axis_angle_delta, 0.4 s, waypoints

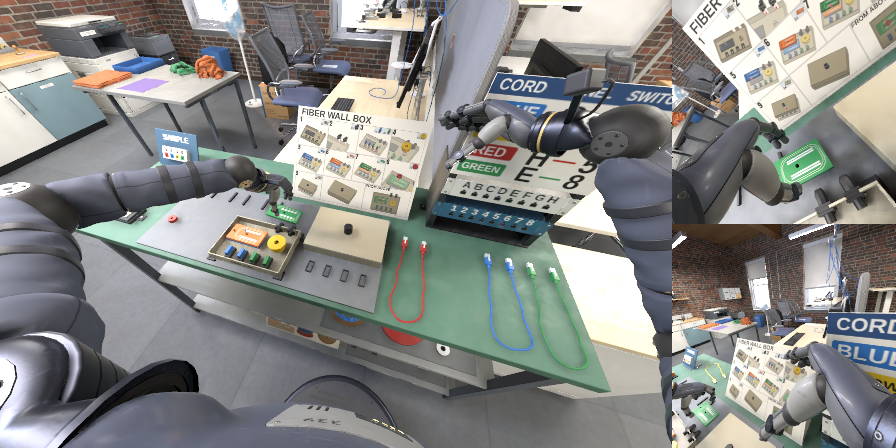R 586 -114 333, 12 75 -65, 95 11 30, 96, tips 15 -12 123, 21 106 124, 4 106 125, -13 107 122, -28 104 102. L 596 295 60, 0 0 -100, -100 10 0, 61, tips 15 -9 124, 24 -85 126, 7 -84 125, -10 -40 66, -21 -39 59. Base. Camera 126 16 563, 64 14 -76, 21 -98 0

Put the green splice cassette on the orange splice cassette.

right position: 0.0 0.0 0.0
left position: 0.0 0.0 -3.5; rotation: -0.53 -0.81 -0.23 0.1; gripper: 6.4; thumb: 0.0 0.2 0.0; index: -0.1 -0.2 -0.1; middle: 0.0 -0.2 0.0; ring: 0.0 0.0 0.0; little: 0.0 0.0 0.0
base: 0.0 0.0 0.0
